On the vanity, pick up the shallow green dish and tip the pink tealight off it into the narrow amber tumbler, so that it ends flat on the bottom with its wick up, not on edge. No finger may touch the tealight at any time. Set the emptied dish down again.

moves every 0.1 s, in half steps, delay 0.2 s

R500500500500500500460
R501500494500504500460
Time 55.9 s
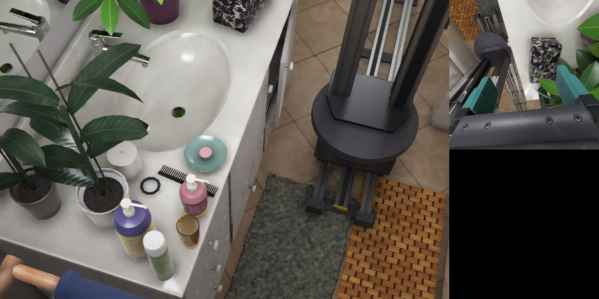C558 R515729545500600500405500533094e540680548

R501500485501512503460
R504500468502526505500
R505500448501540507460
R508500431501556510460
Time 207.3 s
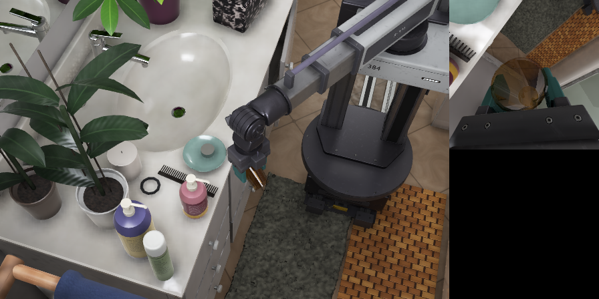C558 R512802416498600498578503562053e531754435

R480492457516476529500
R479490455516476529500
R478486454516476529500
R477484455515476531500
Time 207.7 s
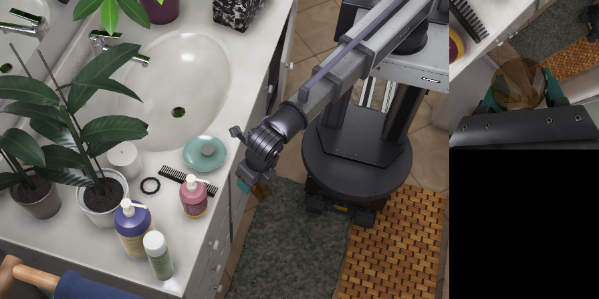C558 R510801409481598506568509573053e536754424

R477480455515476531500
R478478454516476529500
R478474454516476529500
R478472454516476529500
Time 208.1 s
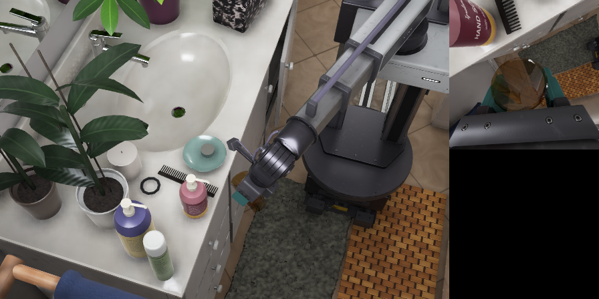C558 R505798401461591512553512584053e540754414

R478468454517476532500
R478466452517476532500
R478464452516476529500
R478464454516476529500
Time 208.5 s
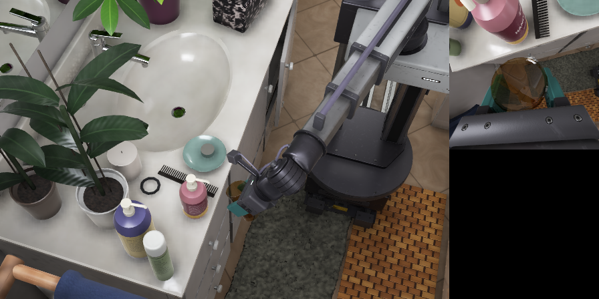C558 R500792390439578513535511593053e544754405

R478462454516476529500
R477460455515476531500
R473456458515476531500
R462458466514478528500
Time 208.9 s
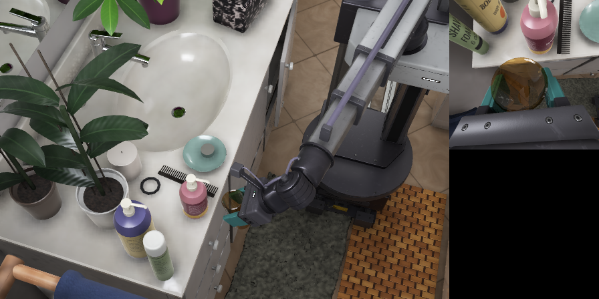C558 R496786382425566511520506598053e546754398

R436472476510486519500
R409486487
R393496496
R398500503
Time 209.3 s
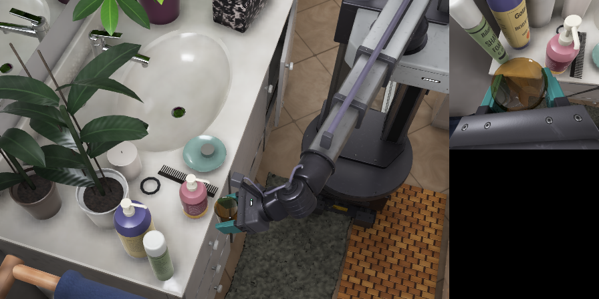C558 R485779376415552506507500600053e539754394

R421500507
R447500505
R473500503
hold
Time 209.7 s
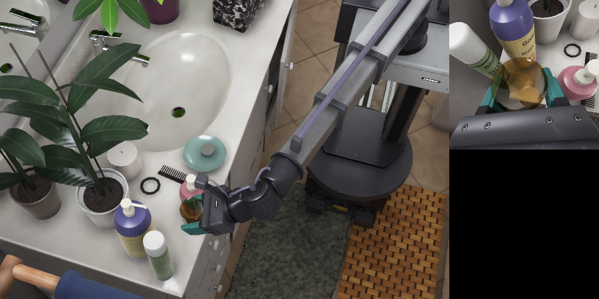C558 R469779377415552506507500600053e525754394

hold
hold
R502504501
R500514500e501516498
R500532500e501532498
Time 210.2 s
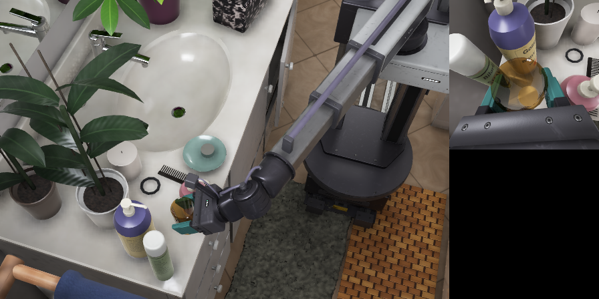C558 R467779377415552506507500600053e524754394

R501548498e498544499
R500562500e498552499
R500562500e498550499
R500562500e497550501
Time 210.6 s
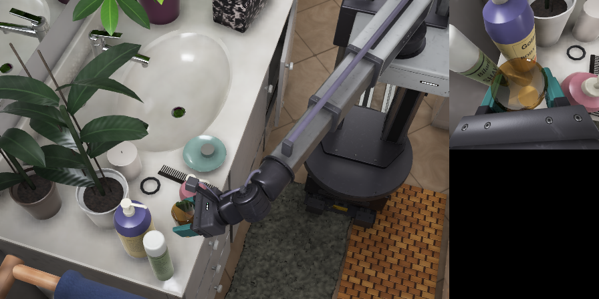C558 R467787377415553506507501600053e524761394

R502556501e500550500
R502556501e500550500
R500554500e500550500
R500544500e503550499
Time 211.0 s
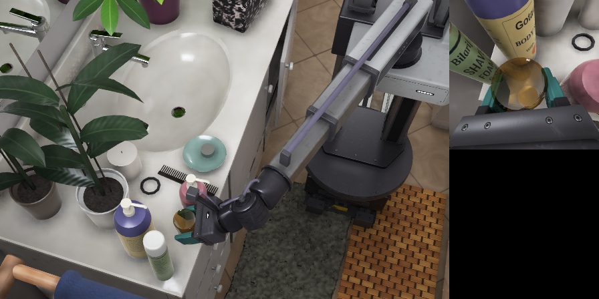C558 R467796377416554506507501600053e524771394

R500526500e503532499
hold
hold
hold
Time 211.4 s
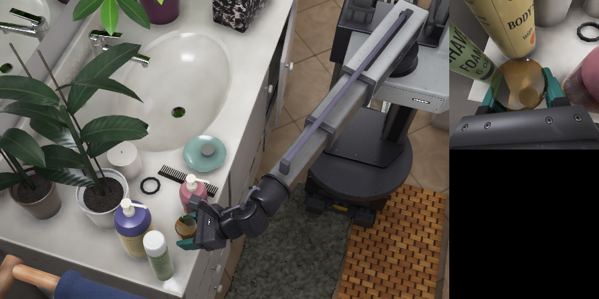C558 R467803377415552506507500600053e524778394

hold
R498502499500500500513
hold
hold
hold
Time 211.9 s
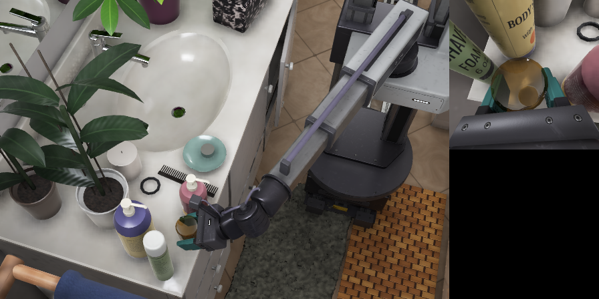C558 R467803377415552506507500600060e524778394

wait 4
R502500501
R509500500
R522500498
R543500496
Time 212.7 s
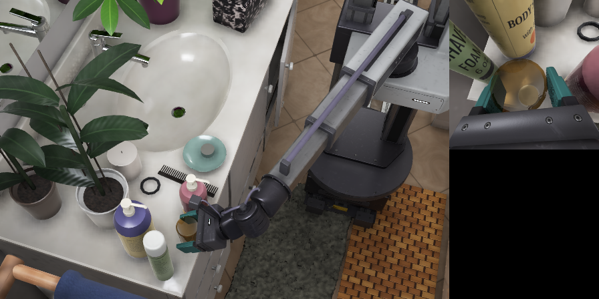C558 R468803377415552506507500600066e524778394

R564502496
R581502494
R588500493
R591500493
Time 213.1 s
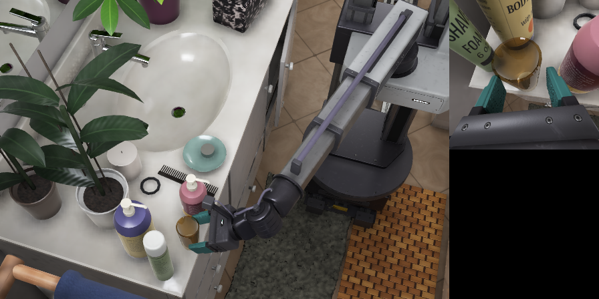C558 R479804376415552506507500600066e534778394

R585500494
R566500495
R542500498
R520500497
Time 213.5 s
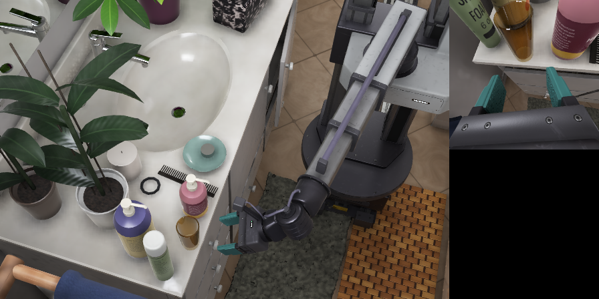C558 R495803375415552506507500600066e548778394

hold
R500500500
hold
hold
R500496500
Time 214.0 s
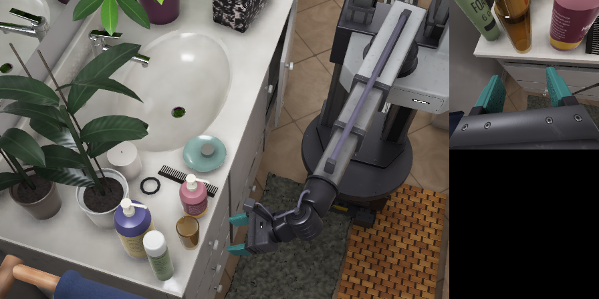C558 R497803375415552506507500600066e551778394

R500488500e498486499
R500482500e498482499
R500486500e500486500
hold
hold
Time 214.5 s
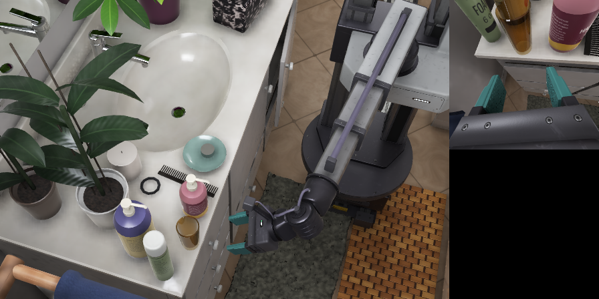C558 R497801375415552506507500600066e551776394

hold
R498502512496502498462
R496506528489506496500
R494510553476514494500
R495514577466520491500
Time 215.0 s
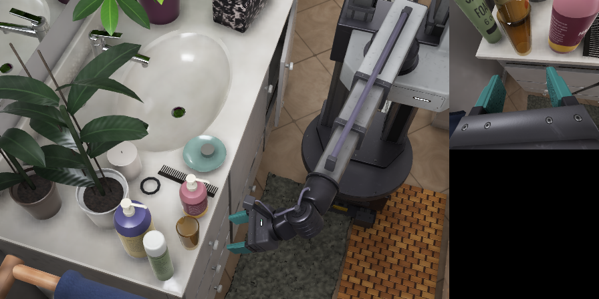C558 R497801376415553506508502600066e550776396

R496518603456526489500
R498520617448530487500
R504522623444534485500
R508520623442536484500
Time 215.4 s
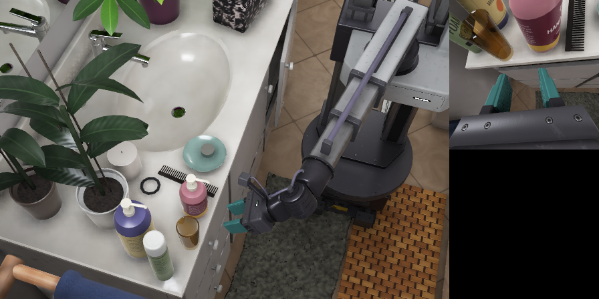C558 R496805395420560503525529592031e549776414

R516518625440540485500
R521516623440542485500
R530516621440544485500
R534514617441544486500
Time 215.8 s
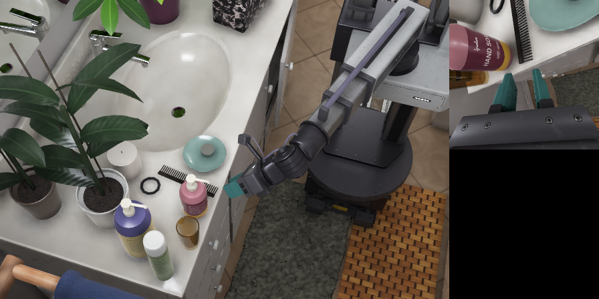C558 R498808418426567497550557565028e551775439

R536510606445542488500
R532508588451536489500
R525504564465528492500
R516502541478518495500
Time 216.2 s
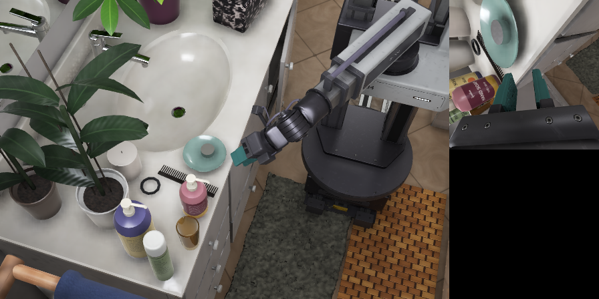C558 R504810437430571492567569529028e557775460

R507500517489508499500
R502502505
hold
hold
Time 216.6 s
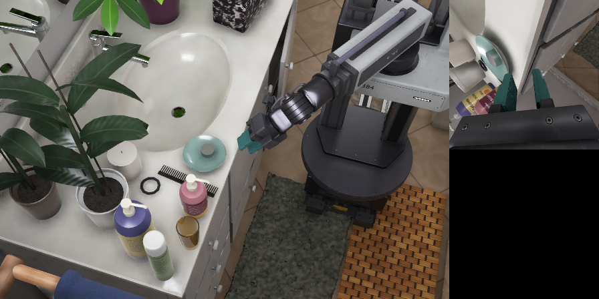C558 R507810444431572488571570511028e559775466

hold
R472500496
R446500491
R427500488
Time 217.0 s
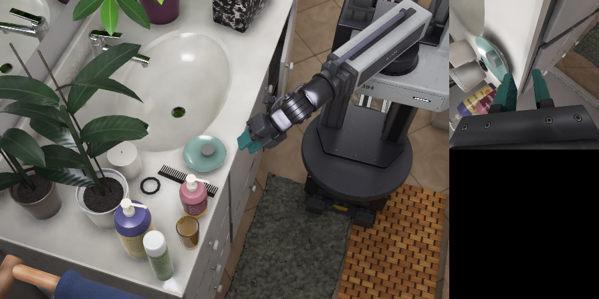C558 R506810444431572489571570511028e558776466

R432498488
R447498492
R466498495
R483498498
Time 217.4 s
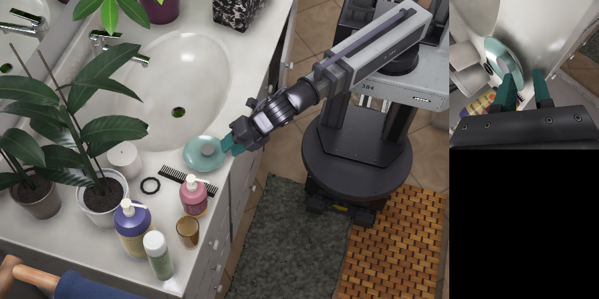C558 R492811442431572489571570511028e547776463

hold
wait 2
R500500500500500500472
hold
hold
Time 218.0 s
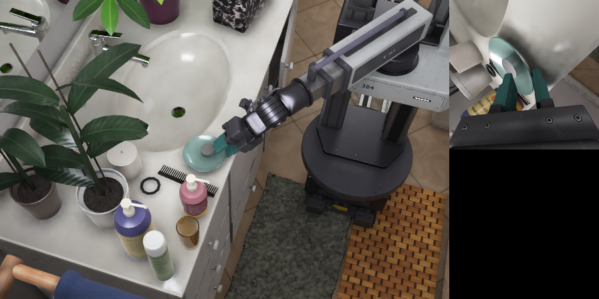C558 R491810441431572489571570511028e544775462

hold
hold
hold
hold
hold
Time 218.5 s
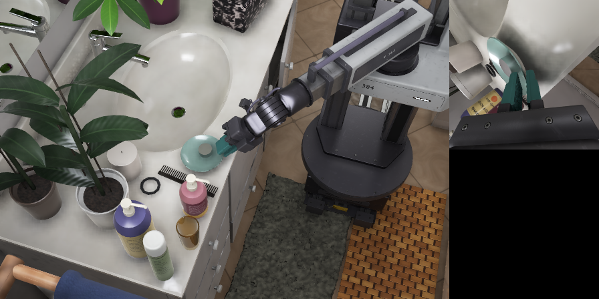C558 R491810441431572489571570511007e544775462

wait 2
R500498500
R500492500
R502482501e501482498
R502470501e501472498
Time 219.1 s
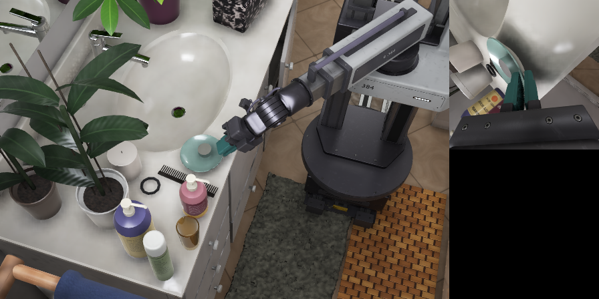C558 R491810441431572489571570511006e544775462

R500460500e501460498
R500450500e503456499
R500440500e504452500
R500434500e506450501
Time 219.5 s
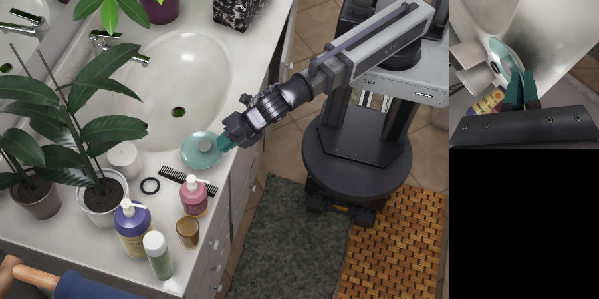C558 R491802442431572489571570511006e544768462

R500436500e504450500
R500440500e503450499
R500440500e503450499
R500442500e501450498
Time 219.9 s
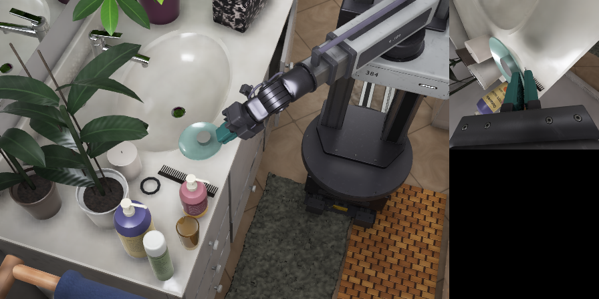C558 R491791442430570488570571511006e545758462

R500440500e501450498
R500442500e501450498
R500442500e501450498
R500438500e503450499
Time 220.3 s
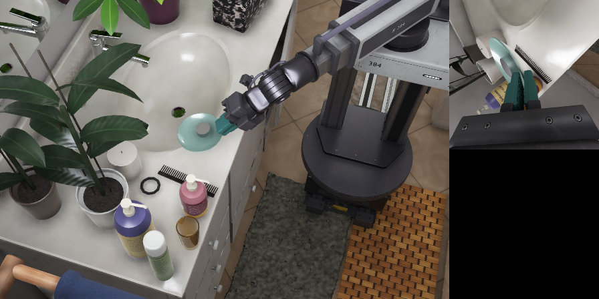C558 R491781441430571488570571511006e545748462

R500438500e503450499
R500440500e503450499
R500442500e501450498
R500442500e501450498
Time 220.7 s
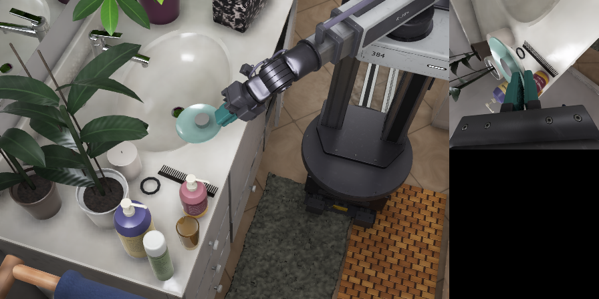C558 R491771441430570488569571511006e545738462

R500440500e503450499
R500440500e503450499
R500442500e503450499
R500442500e503450499
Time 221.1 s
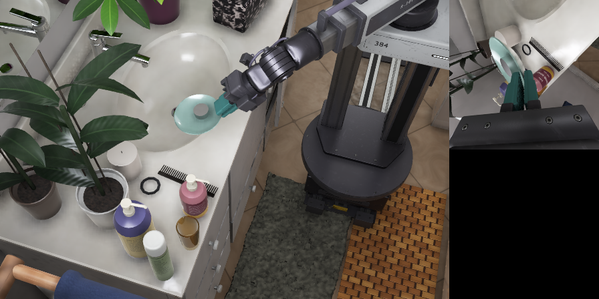C558 R491761441430570488570571511006e545728462

R500442500e502450501
R500444500e500450500
R500452500e496450498
R500466500e496462498
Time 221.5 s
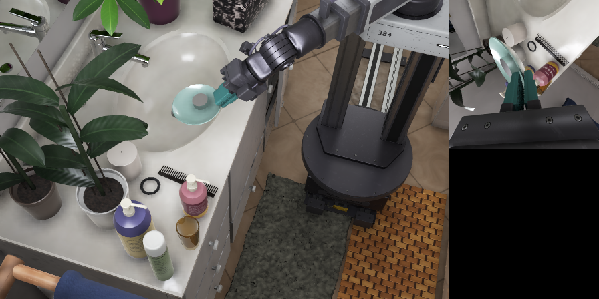C558 R491752441430571488570571511006e545718462

R499480502e498478499
hold
hold
hold
